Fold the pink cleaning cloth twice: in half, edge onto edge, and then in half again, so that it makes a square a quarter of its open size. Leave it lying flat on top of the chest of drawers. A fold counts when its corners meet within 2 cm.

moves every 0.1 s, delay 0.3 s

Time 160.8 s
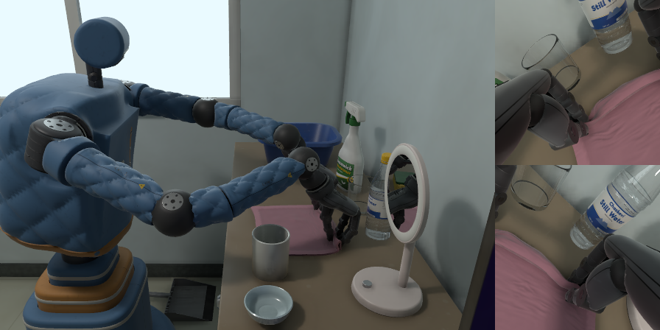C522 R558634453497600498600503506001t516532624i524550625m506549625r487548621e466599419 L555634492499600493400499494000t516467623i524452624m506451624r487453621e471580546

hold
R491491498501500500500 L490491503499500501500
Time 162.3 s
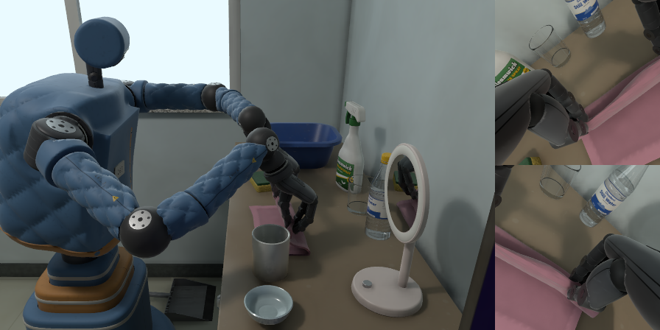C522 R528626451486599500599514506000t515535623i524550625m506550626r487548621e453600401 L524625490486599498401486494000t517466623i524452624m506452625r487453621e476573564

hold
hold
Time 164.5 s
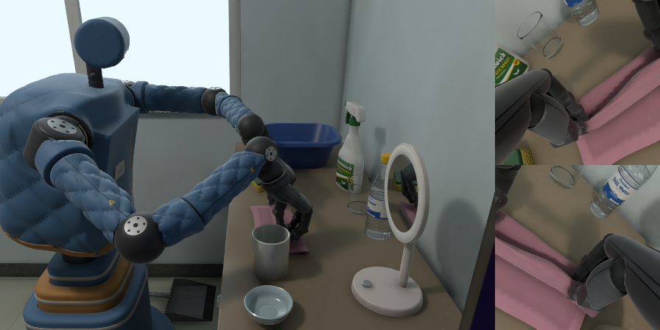C522 R526629450482598500598518509001t516537623i524554625m506554625r487555622e453601401 L523629490483599498402483492000t517464623i524448625m506447625r487446622e476575563

Rt500499500i500500501 Li500498500m500499500
Rt500497500i500502501m500503501r500505500 L498498500t500503500i500498500m500498500r500496500
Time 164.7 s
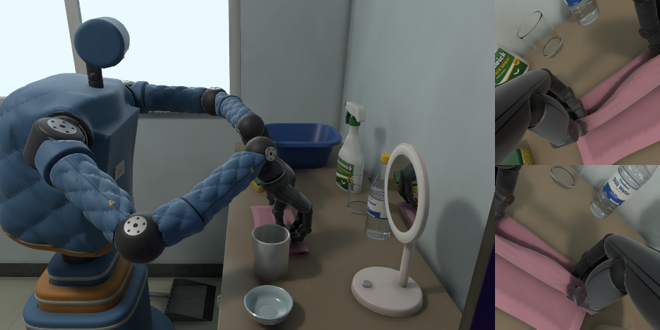C522 R526629450482598500598517509012t517533623i525561624m506562624r486561621e453601401 L523629490483599498402483492012t517468623i525439625m506438625r486440621e476575563

R495498502497500499500t500491500i501508500m500508500r499510500e501496500 L495498500502498503500t500508500i501493500m500493500r499491500
R490498502497500501500t500486500i501514500m500514500r499511500 L491497499502498504500t500513500i501487500m500487500r499486500
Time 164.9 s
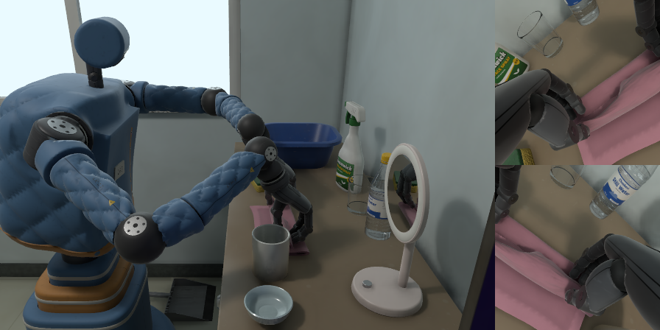C522 R526629450483598500598517509019t517530624i525565624m506565624r486563621e453601401 L523629490483599498402483492018t517470624i525435625m506435624r486437621e476575562

R487497502497501501500t500488500r499511500 L488496499502498504500t500512500i501488500m500488500r499488500
R486498502497501502500 L487497499502499504500
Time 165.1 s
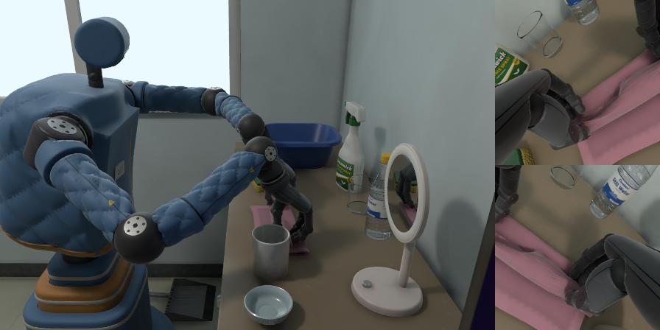C522 R526629450482598500598517510020t517529623i525565625m506566625r486565621e452601400 L523629490483598498402482492020t517471624i525435624m506434624r486435621e476575563

R486498501496500502500 L486497499502499505500
R484498500496500503500 L484496498502498505500e499496492
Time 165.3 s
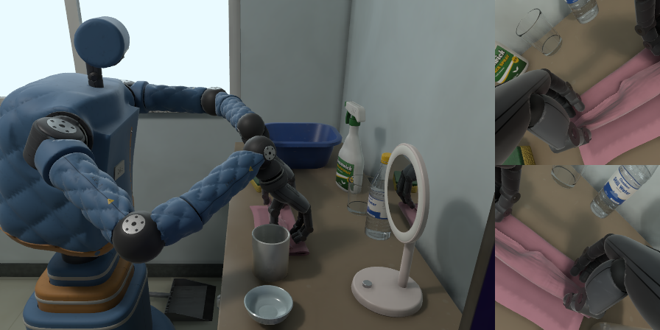C522 R524629450481598500598519510038t517520624i526574625m506575625r485573621e452600399 L521629490480598498402480491037t517479624i526426625m506426624r485426621e476575563

R481498501497501503500r500501500 L482496498502498505500
R479498501497501504500 L480496498502499506500
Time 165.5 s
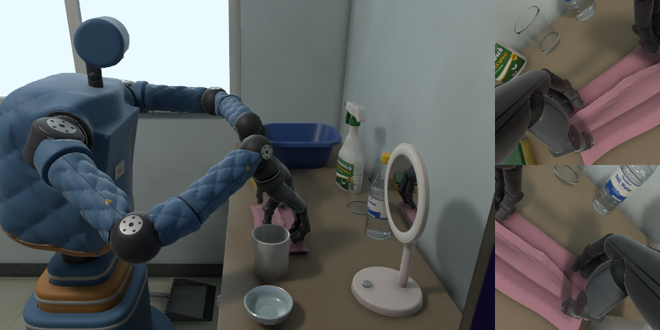C522 R521628450479598500597521510046t517516624i526578625m506578625r485578621e451600399 L518629490478598497403478492046t517484624i526422624m506422624r485422621e476575563

R478499501496500504500 L478497498502499507500
R478499500496500504500 L477497497502499507500
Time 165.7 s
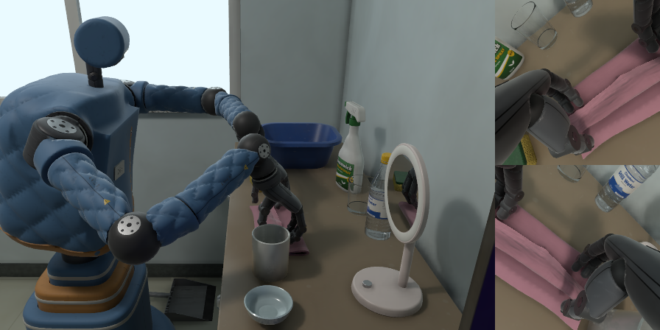C522 R518628450476597499597524510047t517515624i526578625m506579625r485578621e450600397 L515628489475597497404475491047t517485624i526422624m506421624r485422621e476575564

R479494500496499503500 L480492497
R483486499496496501500 L484485498
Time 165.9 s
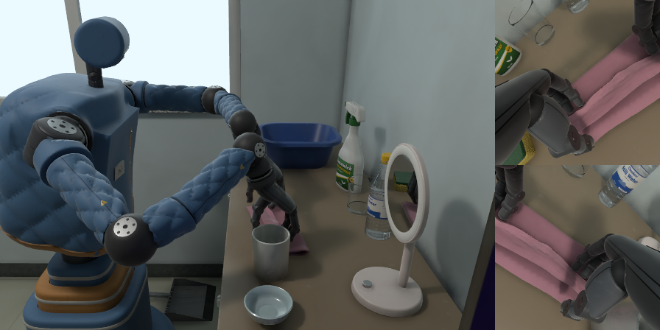C522 R514628449472596499596528509047t517515623i526578625m506579625r485579621e449600396 L510628489472596497404472492047t517485624i526422624m506421624r485422621e476575564

R489475501497491498500 L490473499503499500500
R495469502498487496500 L496466500502500498500e498474494
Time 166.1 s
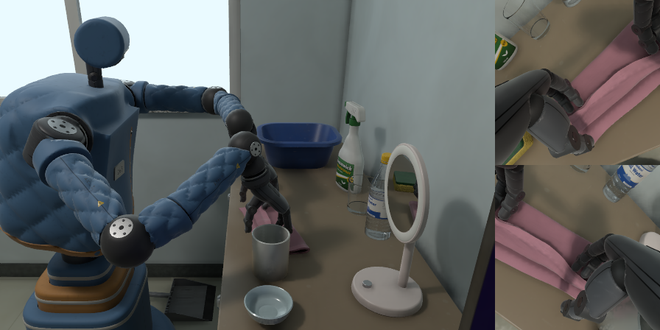C522 R509627449469595499595531510047t517515623i526578625m506579625r485579621e448599395 L506628488468595497406468492047t517485624i526422624m506421624r485422621e476575565

R502472506500484495500 L504467505501505497500e498469502
R507479511502483495500 L512472510500509497500e499479508
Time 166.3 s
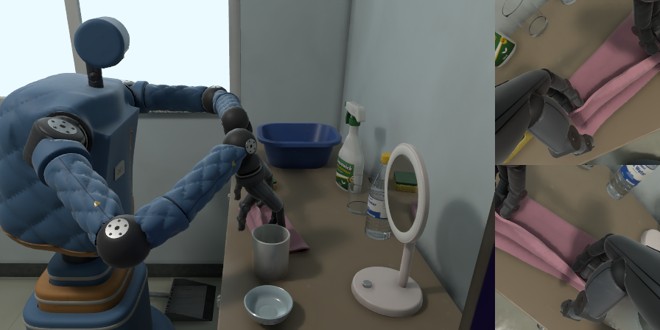C522 R506624448469595496594531514047t517515623i526578625m506579625r485579621e447598394 L503624488468595497406468491047t517485624i526422624m506421624r485422621e476572564

R510484515503482496500 L515476513499511497500e500488513
R510487516504481496500 L514479515499512497500
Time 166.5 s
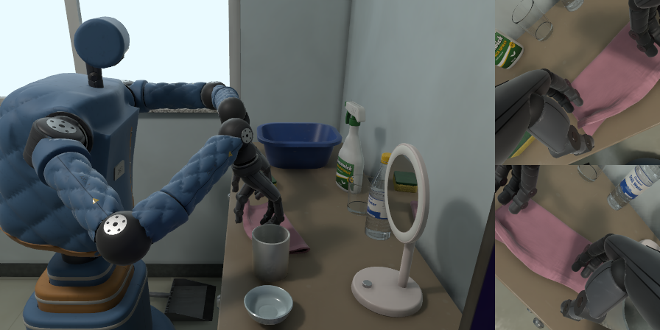C522 R506617449473596493593528524047t517515623i526578625m506579625r485579621e449595394 L503617488470595498405470492047t517485624i526422624m506421624r485422621e475565565

R508489515504482495500 L510481518499513496500
R506490515504482495500 L506483521499512496500
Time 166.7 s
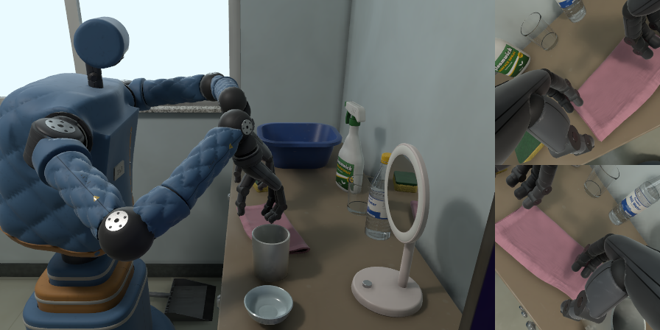C522 R508614451477597491590524537047t517515623i526578625m506579625r485579621e450595396 L506611490472596501404472499047t517485624i526422624m506421624r485422621e475562568

R505491514504482496500 L503483528499511497500
R504492514504482496500 L502484535499511497500
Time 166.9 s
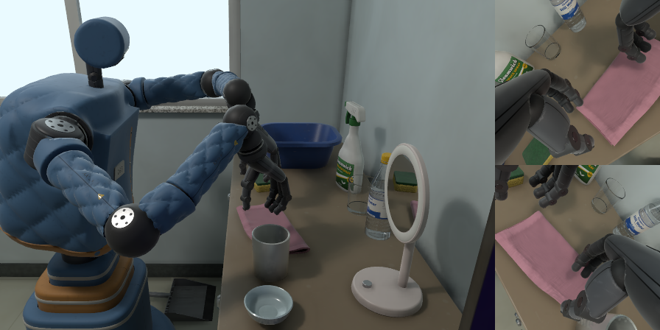C522 R511611455481598491584520550047t517515623i526578625m506579625r485579621e452595397 L510607494475597502404474509047t517485624i526422624m506421624r485422621e475561572

R503494514503482495500 L502486542499512496500
R502494514503482495500 L501487547499511496500
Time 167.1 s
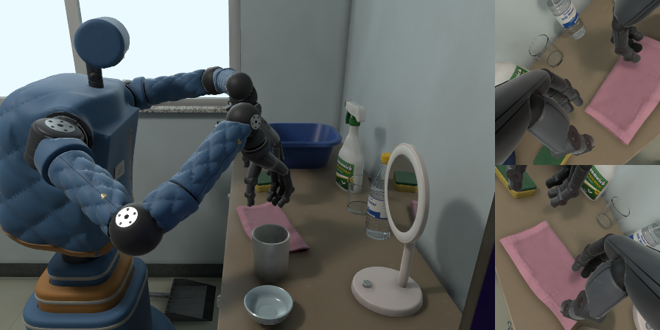C522 R512610458486599492577516562047t517515623i526578625m506579625r485579621e453595399 L511604498478597504404477518047t517485624i526422624m506421624r485422621e475560579

R502495514504482496500 L500488551499511497500
R501495514504482496500 L499488553499511497500
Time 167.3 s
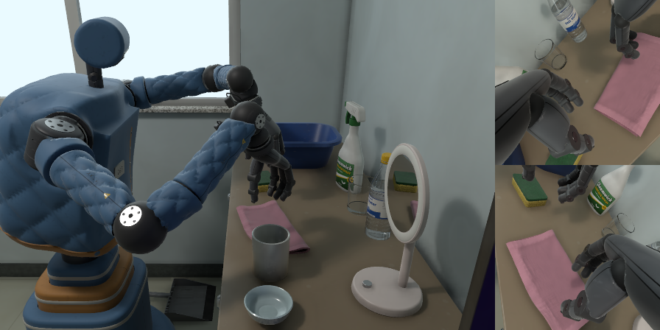C522 R513608461490599493568512572047t517515623i526578625m506579625r485579621e454595400 L512601507481598505405480526047t517485624i526422624m506421624r485422621e475560589

R501496514503483496500 L499489554500511497500
R500497512503484496500 L499490550500510497500
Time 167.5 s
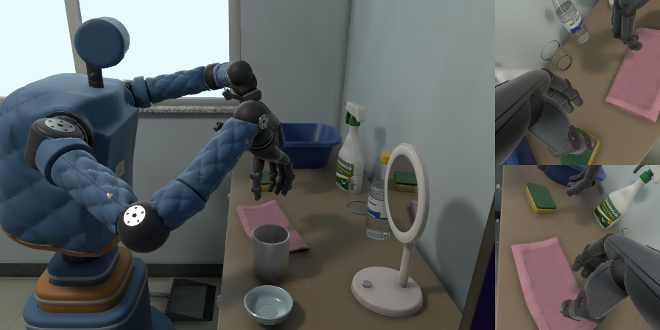C522 R514607464495600494558508581047t517515623i526578625m506579625r485579621e456596402 L512598517484599506407483534047t517485624i526422624m506421624r485422621e472561600

R500498507502490497500 L498494530500506499500
L498497510500502500500
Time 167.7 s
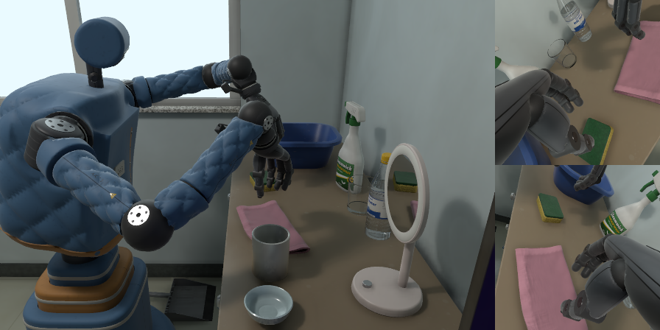C522 R515607467498600497546504589047t517515623i526578625m506579625r485579621e457596404 L513596529487599506410486542047t517485624i526422624m506421624r485422621e468562611

R499498499
hold
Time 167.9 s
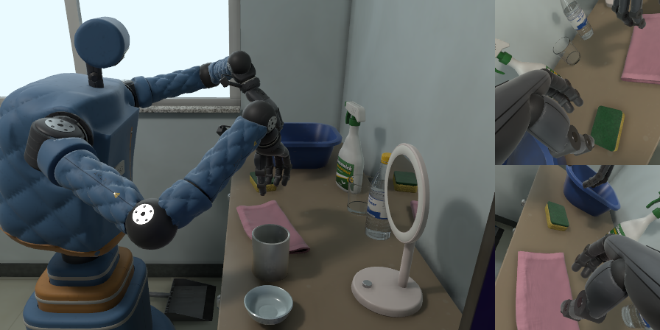C522 R515606469501600499536501593047t517515623i526578625m506579625r485579621e458597405 L513594539490599507413488548047t517485624i526422624m506421624r485422621e465564617

hold
hold
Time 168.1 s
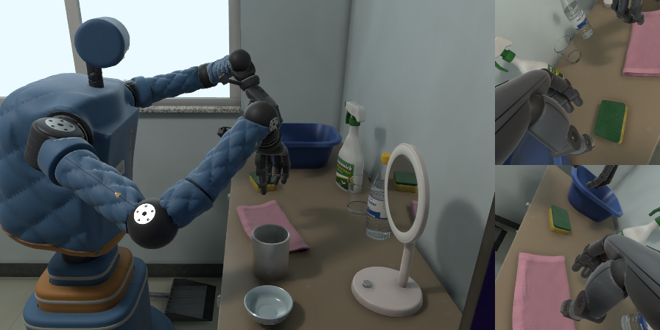C522 R515606469502600499535500594047t517515623i526578625m506579625r485579621e458597405 L512594540490599507414488549047t517485624i526422624m506421624r485422621e465564618

R498498500
L499498500
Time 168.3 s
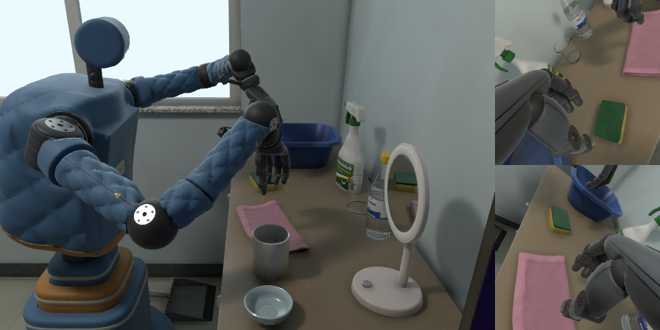C522 R515606469502600499536500593047t517515623i526578625m506579625r485579621e458597405 L512594540490599507414488549047t517485624i526422624m506421624r485422621e465564617

R498498500
L498498500
hold
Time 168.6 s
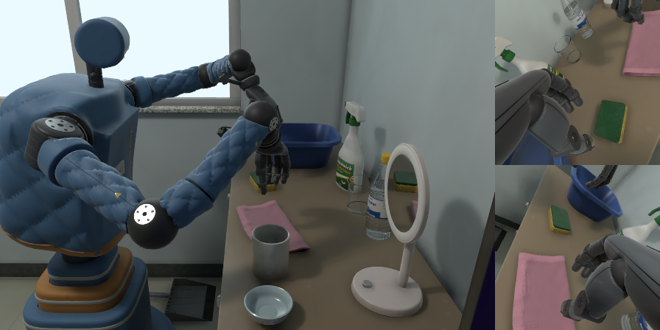C522 R515606469502600499536500593047t517515623i526578625m506579625r485579621e458597405 L512594539490599507414488549047t517485624i526422624m506421624r485422621e465564617

hold
R496507509500493501500
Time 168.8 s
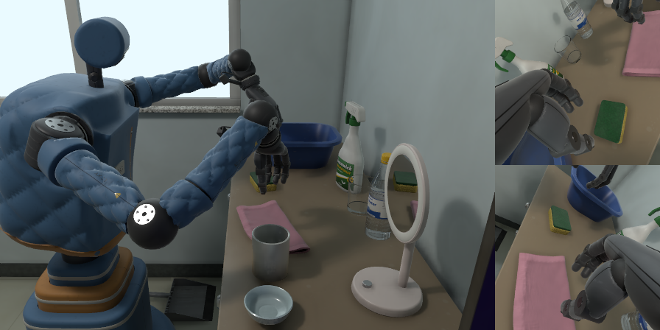C522 R515606469502600499536500593047t517515623i526578625m506579625r485579621e458597405 L512594539490599507414487549047t517485624i526422624m506421624r485422621e465563617

R494514517499485501500
R493518521499482501500
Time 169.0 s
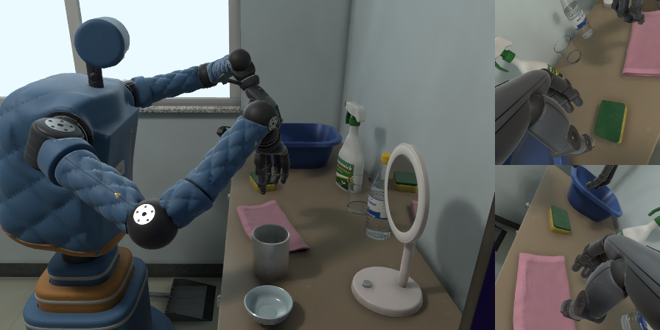C522 R515606469502600499536500593047t517515623i526578625m506579625r485579621e458597405 L512594539490599507414488549047t517485624i526422624m506421624r485422621e465563617

R493517521499483500500
R493517521499483500500
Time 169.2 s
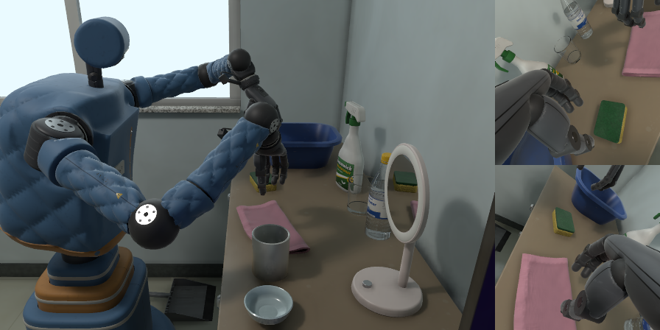C522 R514609473501600499525501597047t517515623i526578625m506579625r485579621e459598407 L512594539490599507414488549047t517485624i526422624m506421624r485422621e465563617

R493518521499482500500 L499498500
R493519521500482501500
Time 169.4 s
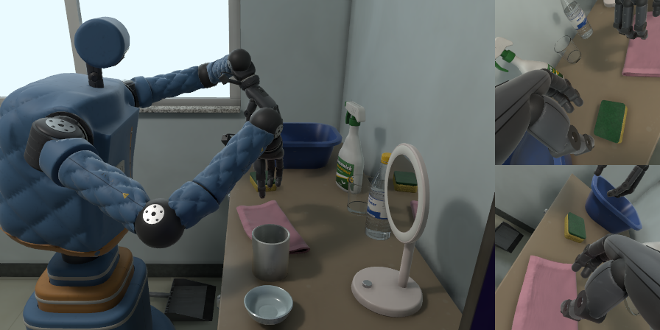C522 R513613477501600498513502599047t517515623i526578625m506579625r485579621e461600411 L512594539490599507414488549047t517485624i526422624m506421624r485422621e465563617

R493520520500483501500
R493522519499486500500
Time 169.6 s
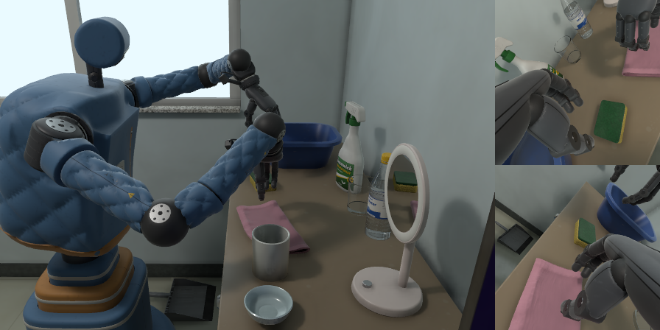C522 R511618482501600497499503600047t517515623i526578625m506579625r485579621e462601415 L512594539490599507413488549047t517485624i526422624m506421624r485422621e465563617

R494526516499489500500e503507514
R496526511500493500500
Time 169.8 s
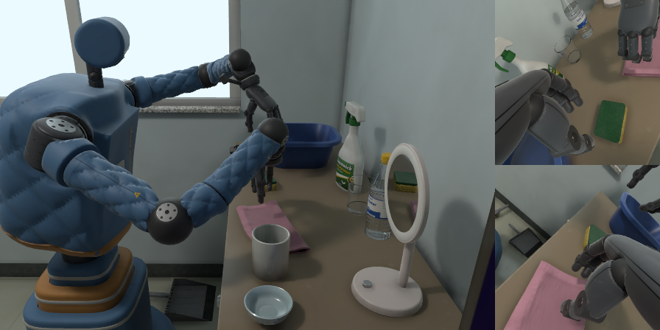C522 R510622486500600498486502599047t517515623i526578625m506579625r485579621e464603419 L512594539490599507414488549047t517485624i526422624m506421624r485422621e465563617

R497522505
R498512502
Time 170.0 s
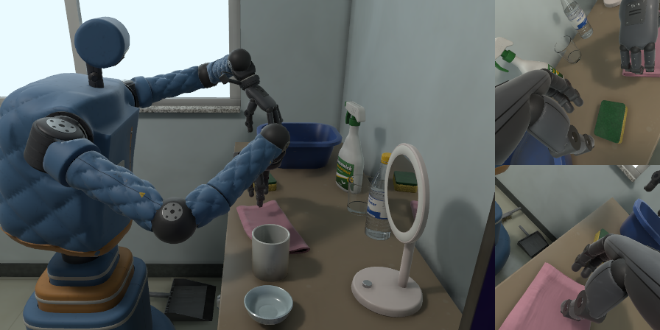C522 R509628490500600497477503597047t517515623i526578625m506579625r485579621e464605422 L512594539490599507413488549047t517485624i526422624m506421624r485422621e465563617

R498503500
hold
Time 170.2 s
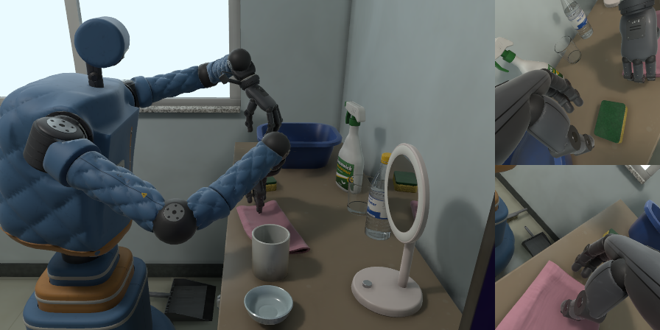C522 R509633491500600497475503597047t517515624i526578625m506579625r485579621e464607423 L512594539490599507414488549047t517485624i526422624m506421624r485422621e465563617

hold
Rt500504500i500497500m500497500r500497500
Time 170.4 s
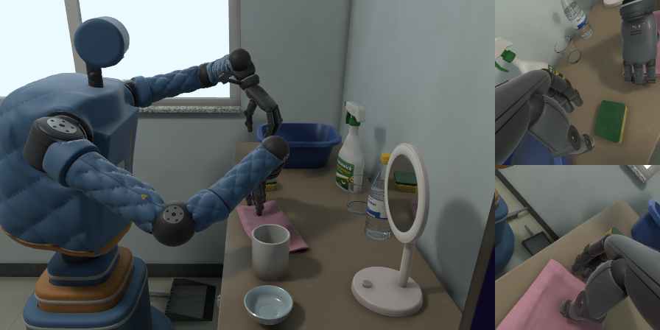C522 R508634491501600497475503597048t517514623i526578625m506579625r485579621e464607423 L512594539490599507414488549047t517485624i526422624m506421624r485422621e465563617

Rt500506500i500495500m500495500r500495500
R499501500i500495500m500495500
Ri499495500m500495500r500495500
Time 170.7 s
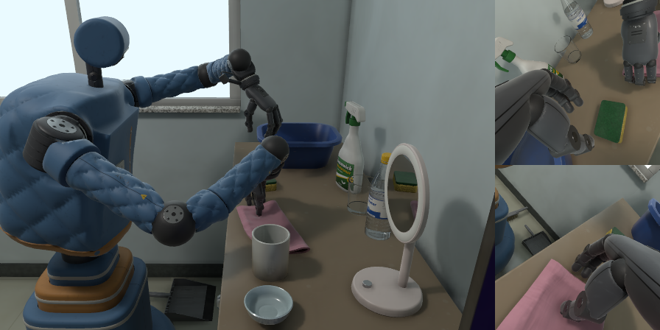C522 R508634491501600496475504597048t517514623i526578625m506578625r485578621e464607423 L512594540490599507413488549047t517485624i526422624m506421624r485422621e465563617

Ri499494500m500495500r500495500
Rt500505500i499494500m500495500r500495500
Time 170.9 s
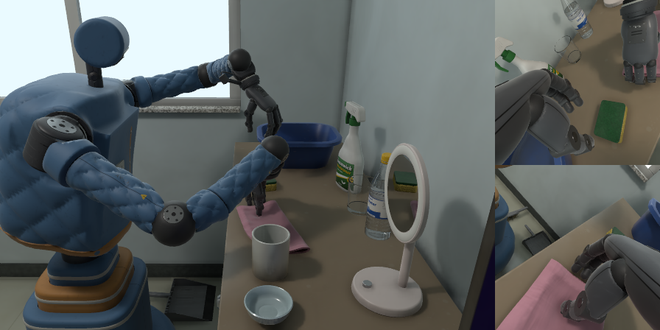C522 R509634491501600496475504597043t516515623i526574625m506574625r485575621e464607423 L512594539490599507413488549047t517485624i526422624m506421624r485422621e465563617

Ri499494500m500495500r500495500
Rt500506500i499494500m500495500r500495500
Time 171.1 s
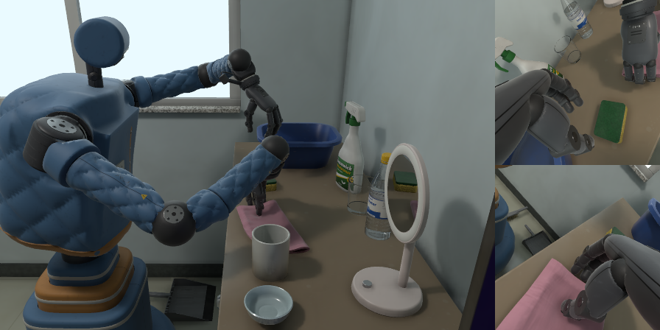C522 R509634491501600496475504597039t516516624i526571625m506572625r485572621e464607423 L512594539490599507414488549047t517485624i526422624m506421624r485422621e465563617

R499501500i499494500m500495500r500495500
Rt501507500i499494500m500495500r500495500
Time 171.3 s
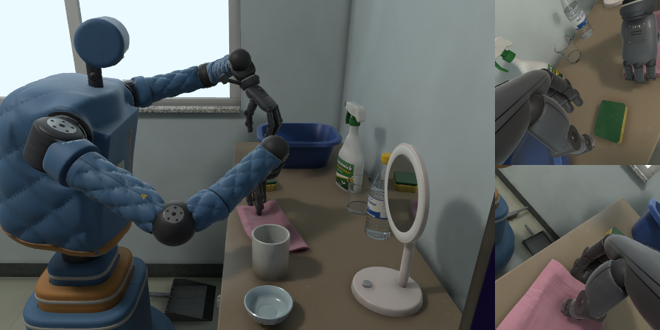C522 R509634491501600496475504597035t516516624i525567625m506568625r485569621e464607423 L512594539490599507414488549047t517485624i526422624m506421624r485422621e465563617

Rt501507500i499494500m500495500r500495500
Rt500507500i499493500m500495500r500495500
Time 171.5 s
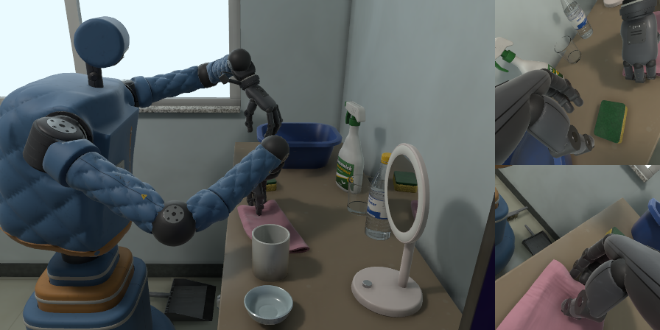C522 R509634491501600496475504597031t516517624i525564625m506565625r486566621e464607423 L512594539490599507414488549047t517485624i526422624m506421624r485422621e465563617

R498501500t500508500i499493500m500495500r500495500
Rt500509500i499493500m500495500r500495500
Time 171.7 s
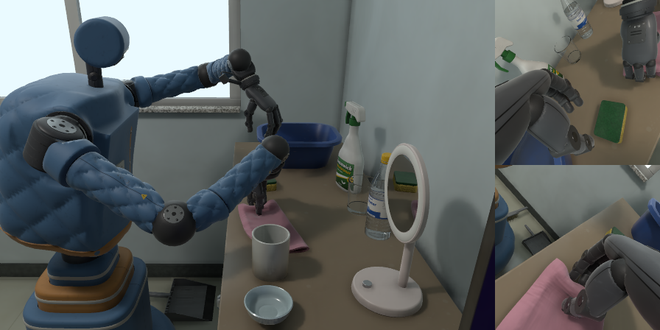C522 R509633491501600496475504597026t516519624i525560625m506562625r486563621e464607423 L512594539490599507414488549047t517485624i526422624m506421624r485422621e465563617

Rt501509500i499493499m500495500r500495500
Rt501504499i499493498m500494500r500495500
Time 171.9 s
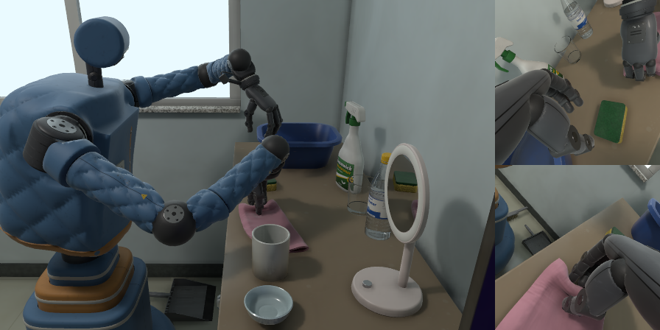C522 R509633491501600496475504597020t516521624i524556625m506559625r486560621e464607423 L512594539490599507414488549047t517485624i526422624m506421624r485422621e465563617

R499501500m500494500r500495500
Rm500494500r500495500
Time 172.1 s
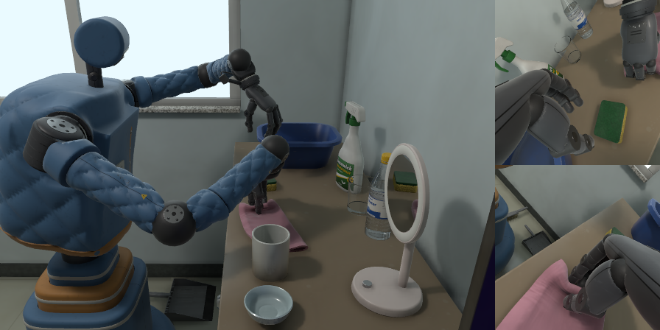C522 R509633491501600496475504597014t516524625i524553626m506556625r487557621e464607423 L512594539490599507414488549047t517485624i526422624m506421624r485422621e465563617

Rt501505500i500499500r501494500
R498501499t502520496i499493497m500496497
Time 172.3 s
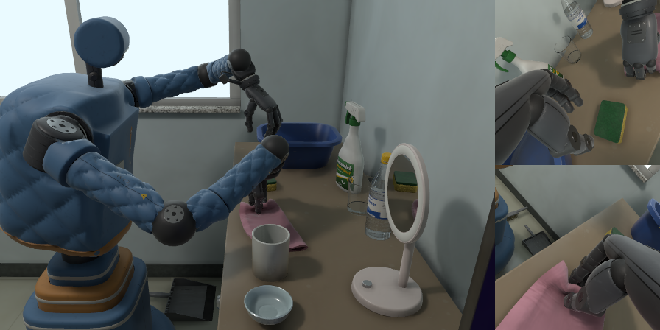C522 R509633491501600497475504597011t516524624i524550625m506553625r487554621e464607423 L512594539490599507414488549047t517485624i526422624m506421624r485422621e465563617

Rt504535489i499483493m500492495
Rt506544481i498476488m500488493
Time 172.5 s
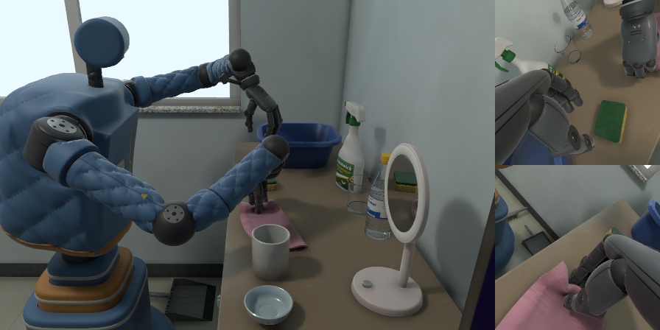C522 R509633492501600497475504597010t516523624i524550625m506551626r487551621e464607423 L512594539490599507413488549047t517485624i526422624m506421624r485422621e465563617

Rt506541481
Rt506542480m500487493
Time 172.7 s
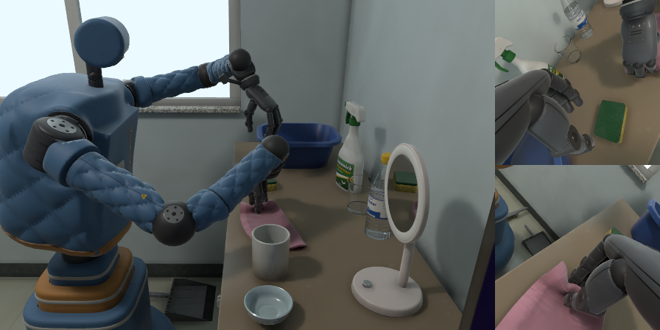C522 R509633491501600497475504597005t516528624i524549625m506550625r487548621e464607423 L512594539490599507413488549047t517485624i526422624m506421624r485422621e465563617

Ri498477488
Rm500486493
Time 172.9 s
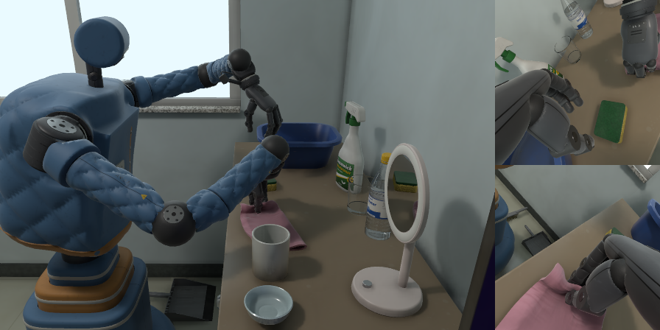C522 R508633491501600497475503597003t515529624i524548624m506550625r487548621e464607423 L512594539490599507414488549047t517485624i526422624m506421624r485422621e465563617

Rt507542481
R499497499500500500500t507542480
R501489493m500486492
R502480486500501500500t507543480
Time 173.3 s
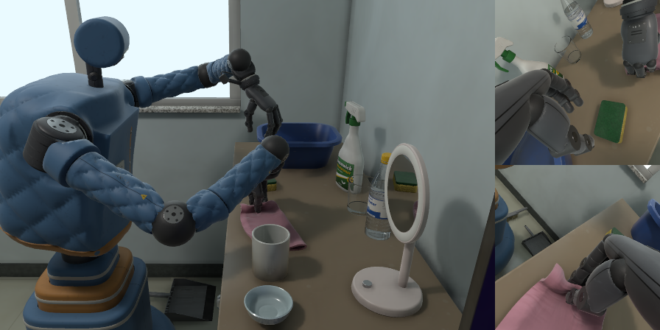C522 R508633491501600497475503597003t515529624i524548624m506550625r487548621e464607423 L512594539490599507414488549047t517485624i526422624m506421624r485422621e465563617

R503473480499501500500
R504471476
